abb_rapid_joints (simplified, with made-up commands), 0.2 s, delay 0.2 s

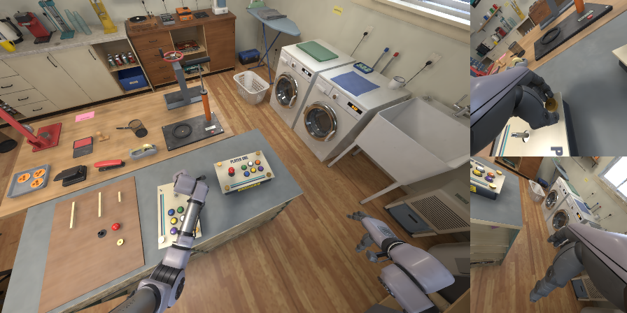R joints -30 65 126 28 -50 44, 398 -420 194, 0 0 -100, 100 0 0, 96, tips 15 -12 123, 26 105 124, 5 106 125, -16 106 122, -40 102 103. L joints 8 -3 88 -30 -70 49, 510 322 74, 0 -1 -100, -70 -71 1, 32, tips 16 -23 124, 23 -70 125, 5 -70 125, -11 -40 66, -27 -37 59. Torso joints 775. Base. Head 11 57. Camera 228 14 855, 53 11 -84, 20 -98 0
T_ROB_R: MoveAbsJ [-29.6,64.8,126.5,27.8,-50.4,44.3], v10, fine, tool0;
T_ROB_R: g_MoveTo 96.0;
T_ROB_R: Set_thumb [15.0,-12.1,123.1];
T_ROB_R: Set_index [25.9,105.4,124.4];
T_ROB_R: Set_middle [5.0,106.3,125.3];
T_ROB_R: Set_ring [-16.1,106.2,121.7];
T_ROB_R: Set_little [-39.7,102.0,103.2];
T_ROB_L: MoveAbsJ [8.2,-2.8,87.5,-29.5,-70.2,49.0], v10, fine, tool0;
T_ROB_L: g_MoveTo 31.9;
T_ROB_L: Set_thumb [15.5,-23.2,124.2];
T_ROB_L: Set_index [22.6,-70.2,125.0];
T_ROB_L: Set_middle [5.0,-70.0,125.4];
T_ROB_L: Set_ring [-11.3,-39.8,65.8];
T_ROB_L: Set_little [-27.0,-37.4,59.3];
Set_torso [774.8];
Set_base [0.0,0.0,0.0];
Set_head [11.4,57.3];

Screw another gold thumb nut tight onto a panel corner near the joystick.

T_ROB_R: MoveAbsJ [-29.5,64.8,126.4,27.9,-50.4,44.2], v10, fine, tool0;
T_ROB_L: MoveAbsJ [21.5,-6.5,66.9,-42.5,-93.1,97.4], v500, fine, tool0;
T_ROB_L: g_MoveTo 32.0;
T_ROB_L: Set_thumb [15.4,-22.7,124.2];
T_ROB_L: Set_index [22.6,-70.0,125.0];
T_ROB_L: Set_middle [5.0,-70.5,124.6];
T_ROB_L: Set_ring [-11.3,-39.8,65.9];
T_ROB_L: Set_little [-27.1,-37.8,59.0];
Set_base [-0.1,-0.1,0.0];
Set_head [11.3,57.3];
